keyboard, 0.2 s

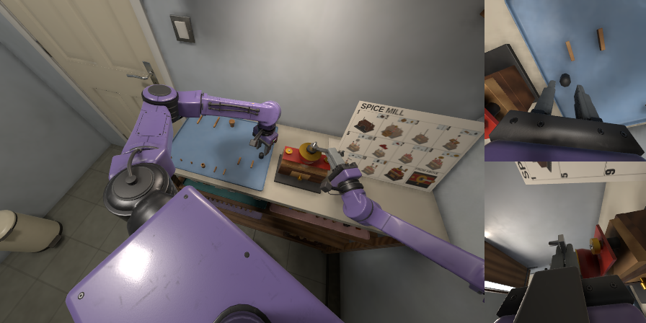R 324 482 341, -14 0 99, -1 100 0, 7. L 93 594 438, 0 100 0, -68 0 73, 38. Base. Head 40 58. Camera 662, 0 85 53, 100 0 0

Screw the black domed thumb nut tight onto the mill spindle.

R> x7 L> f3
